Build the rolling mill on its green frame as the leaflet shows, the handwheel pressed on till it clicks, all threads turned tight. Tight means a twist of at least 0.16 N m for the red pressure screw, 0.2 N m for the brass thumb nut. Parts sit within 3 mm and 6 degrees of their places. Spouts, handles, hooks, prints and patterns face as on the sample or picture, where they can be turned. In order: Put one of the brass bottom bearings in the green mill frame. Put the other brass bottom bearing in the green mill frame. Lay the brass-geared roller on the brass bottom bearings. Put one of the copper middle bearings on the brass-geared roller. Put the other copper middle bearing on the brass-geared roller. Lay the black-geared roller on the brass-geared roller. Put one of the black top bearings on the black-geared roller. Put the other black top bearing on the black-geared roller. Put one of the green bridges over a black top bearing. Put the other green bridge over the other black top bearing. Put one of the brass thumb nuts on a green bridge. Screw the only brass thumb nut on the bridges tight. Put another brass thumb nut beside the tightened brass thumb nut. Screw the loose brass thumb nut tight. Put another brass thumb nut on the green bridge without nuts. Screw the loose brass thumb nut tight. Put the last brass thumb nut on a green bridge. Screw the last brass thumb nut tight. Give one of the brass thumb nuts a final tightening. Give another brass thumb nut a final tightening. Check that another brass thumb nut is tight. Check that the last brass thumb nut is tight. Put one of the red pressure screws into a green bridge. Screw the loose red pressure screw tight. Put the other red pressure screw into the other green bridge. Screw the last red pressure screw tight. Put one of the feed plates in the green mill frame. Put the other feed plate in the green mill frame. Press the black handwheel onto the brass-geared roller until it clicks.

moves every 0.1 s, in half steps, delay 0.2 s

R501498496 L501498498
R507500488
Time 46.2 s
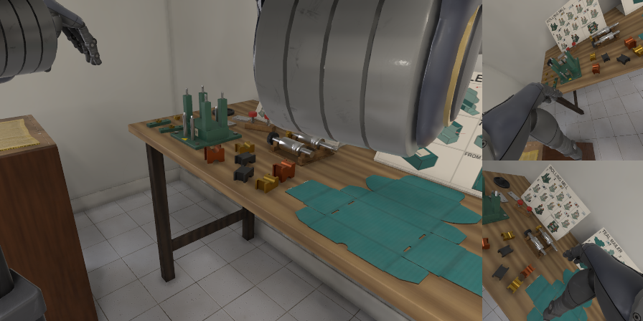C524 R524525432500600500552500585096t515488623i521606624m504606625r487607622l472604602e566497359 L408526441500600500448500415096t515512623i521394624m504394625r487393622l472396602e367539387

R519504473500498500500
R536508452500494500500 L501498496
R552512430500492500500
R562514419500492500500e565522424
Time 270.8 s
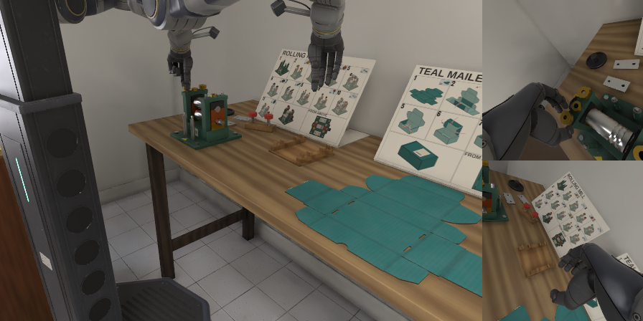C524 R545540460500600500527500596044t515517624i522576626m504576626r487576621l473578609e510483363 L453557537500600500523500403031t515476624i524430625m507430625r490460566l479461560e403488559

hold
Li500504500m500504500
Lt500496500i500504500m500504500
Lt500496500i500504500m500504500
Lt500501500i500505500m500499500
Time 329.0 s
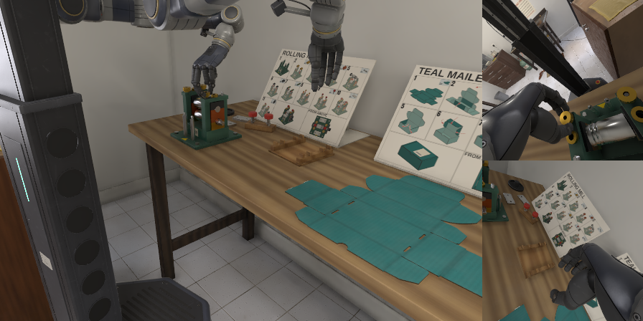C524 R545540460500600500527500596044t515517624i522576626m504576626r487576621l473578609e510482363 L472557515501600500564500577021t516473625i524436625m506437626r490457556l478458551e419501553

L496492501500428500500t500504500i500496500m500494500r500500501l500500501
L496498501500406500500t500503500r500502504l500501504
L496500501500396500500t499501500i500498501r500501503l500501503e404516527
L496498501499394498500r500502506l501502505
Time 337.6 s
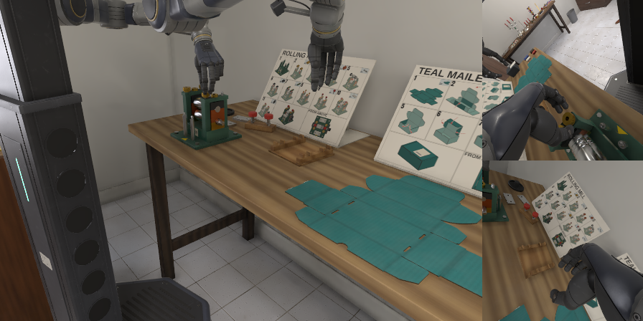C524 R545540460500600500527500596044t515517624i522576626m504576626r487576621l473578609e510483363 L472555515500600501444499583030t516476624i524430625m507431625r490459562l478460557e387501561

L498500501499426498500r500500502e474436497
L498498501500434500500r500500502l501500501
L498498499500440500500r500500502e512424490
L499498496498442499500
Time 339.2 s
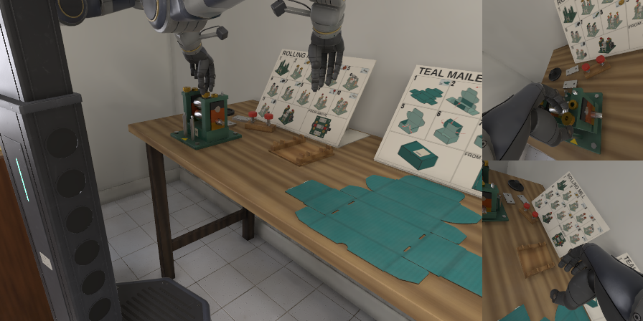C524 R545540460500600500527500596044t515517624i522576626m504576626r487576621l473578609e510484363 L472556515501600500491500400030t515476624i524430625m507431625r490460566l478461560e425485548

L496504499500486500500e508494493
hold
hold
hold
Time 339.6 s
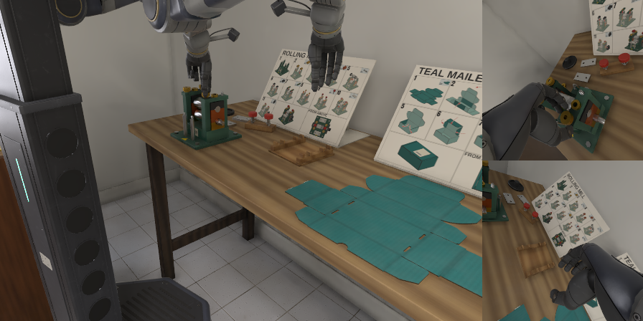C524 R545540460500600500527500596044t515517624i522576626m504576626r487576621l473578609e510484363 L472557515500600500507500400030t515476624i524430625m507431625r490460566l478461560e429483545

Lt500495500i500505500m500505500
hold
Lt500495500i500505500m500505500
Lt500496500i500505500m499500500
Lt501500500i500501500m499501500
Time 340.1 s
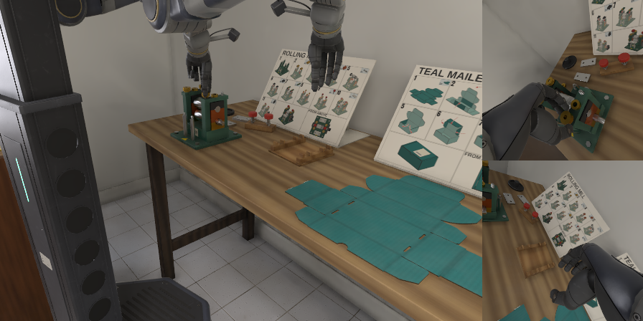C524 R545540460500600500527500596044t515517624i522576626m504576626r487576621l473578609e510484363 L472557514500600500507500400023t515473624i524434625m507434625r490460566l478461560e429483545

Lt501495499i499502499m500503499r500500499l501500499
Lt501490497i499505498m500506498r500500497l501500497
Lm500505498
L498500501500502500500t500490497i499506498m500505498r500500497l501500497
L498500501500506500500i499506499r500500497l501499497e498484499
L498500501500514500500r500500497e494476500
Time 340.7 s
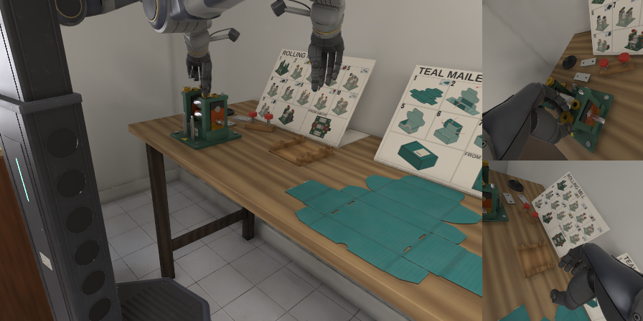C524 R545540460500600500527500596044t515517624i522576626m504576626r487576621l473578609e510484363 L472557514500600500507500400019t515470624i524436625m506436625r490460563l479461557e429483545

L498500499500526500500r500500497l500500498
L498500501500550500500r500499497l500500498
L498500501500578500500e446474529
L496500501500596500500
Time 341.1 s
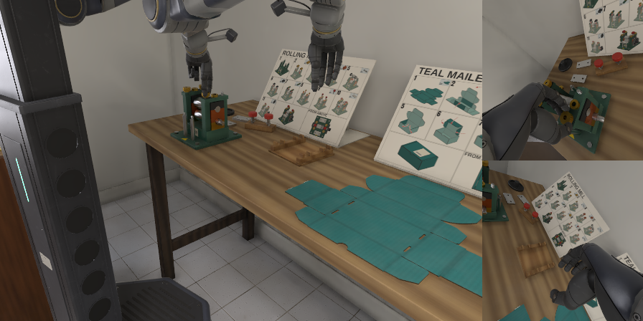C524 R545540460500600500527500596044t515517624i522576626m504576626r487576621l473578609e510484363 L472557514500600500491500400019t515470624i524436626m506436625r490460560l479461554e425479546

L496500501500602500500r500499498l500499498e403472539
L498500501499604498500t501488497m500505498e391472534
L498500499499604498500t501486496i499506498m500506498
L496500499500594500500r499499499l500499499
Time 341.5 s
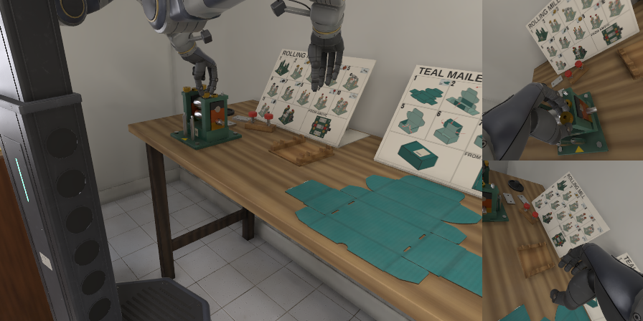C524 R545540460500600500527500596044t515517624i522576626m504576626r487576621l473578609e510484363 L472557515499600500427500432019t515471624i524437626m506436625r490459557l479460552e406472554

L498500501498576501500e428492509
L498500501498562501500i499507498r500498499l500499500e443508511
L498500501498558499500e457520509
L498500501499556498500t500489497i499506498e469518507
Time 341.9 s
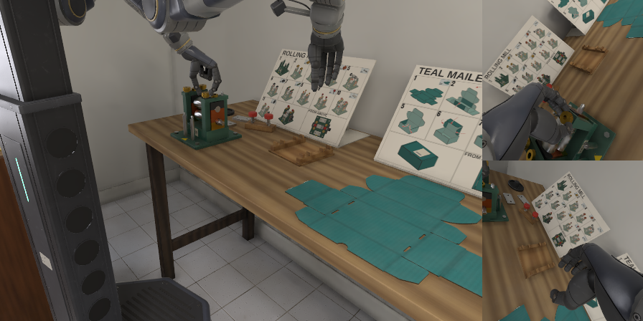C524 R545540460500600500527500596044t515517624i522576626m504576626r487576621l473578609e510484363 L471557515499600500400499490019t515470624i524437625m507436625r490458556l478459551e390471557

L498500501499552498500t500490498i499505499m499505499
L498500501500550500500t500491498i500504499
L500500500502552499500m500504499
L498500501500560500500t500488497i499505499
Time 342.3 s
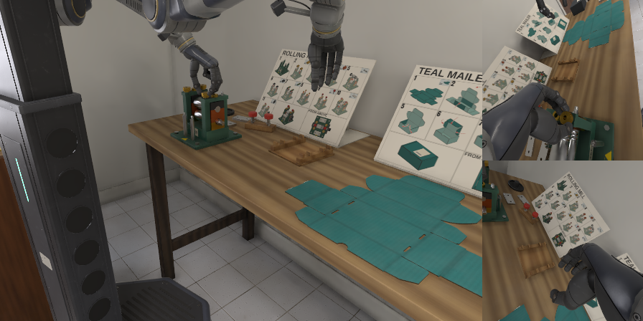C524 R545540460500600500527500596044t515517624i522576626m504576626r487576621l473578609e510484363 L471557515500600500405500530019t515471624i524436625m506436625r490457556l478458551e384475558

L498500499500570500500t499486496i499505498m500504498
L498500499500578500500t499485496i499506498m500505498e523582508
L499500498500590500500t499486496i499507498e551560502
L499500498500600500500
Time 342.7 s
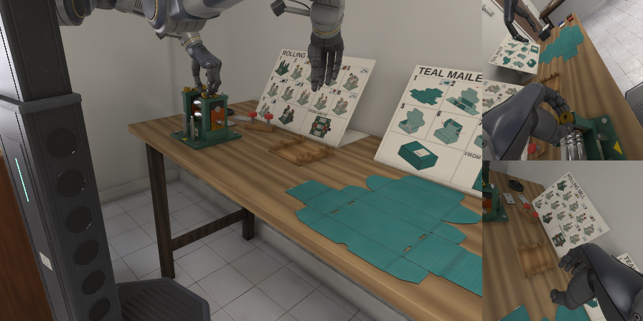C524 R545540460500600500527500596044t515517624i522576626m504576626r487576621l473578609e510484363 L471557515500600500429500570019t516470624i524437625m506436625r490457556l478458551e385493561

L499500496500604500500e590528488
L499500496500606500500
L497500497502606499500e607496473
L497498497502602501500
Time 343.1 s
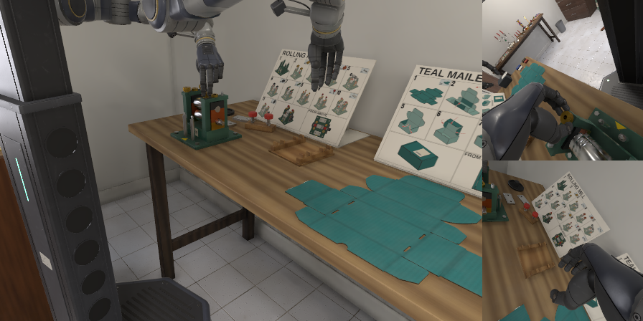C524 R545540460500600500527500596044t515517624i522576626m504576626r487576621l473578609e510483363 L472557515500600499494501600018t516470624i524437625m506436625r490457556l478458551e403501559

L497498497502586501500
L497498497502566501500e559494472
L497498497502536501500
hold
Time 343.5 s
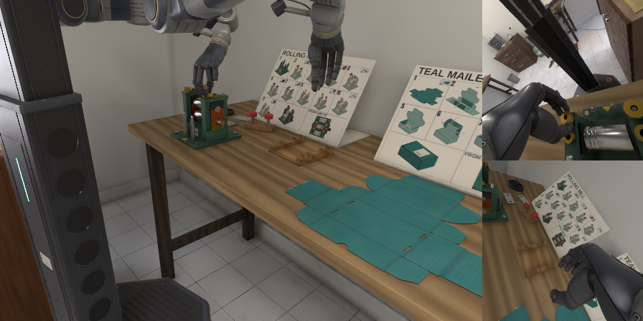C524 R545540460500600500527500596044t515517624i522576626m504576626r487576621l473578609e510483363 L472557515500600499559501581018t516470624i524437625m506437625r490457556l478458551e419499553

L496498499502504499500t498486496
hold
hold
hold
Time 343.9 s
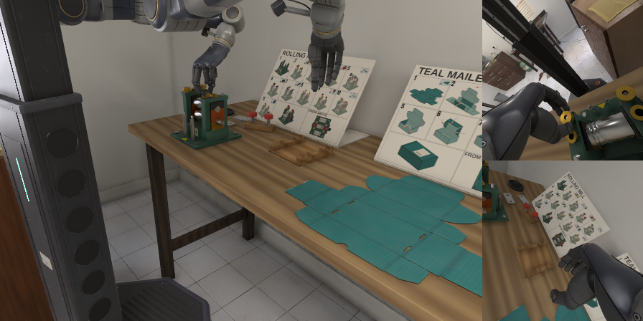C524 R545540460500600500527500596044t515517624i522576626m504576626r487576621l473578609e510483363 L472557515500600499567500574018t516470624i524437625m506437625r490457556l478458551e420499552

Le501514498
Le501528498
Lt499489497i499505499m500504499e501528498
L497494497502496499500t499496499i500502499m500501499
